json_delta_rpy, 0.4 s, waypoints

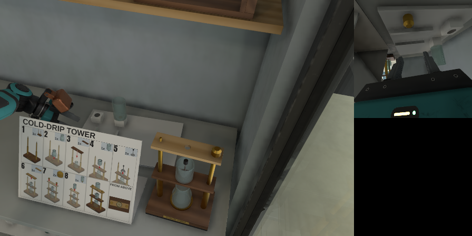R 715 21 900, 29 -73 -61, 92 39 -3, 52. Camera 96 -566 1691, 70 19 -69, 31 -95 5

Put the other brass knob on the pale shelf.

{"arm": {"position": {"x": 0.4, "y": 8.3, "z": -88.8}, "rotation": {"roll": -2.1, "pitch": -2.6, "yaw": -1.0}}}
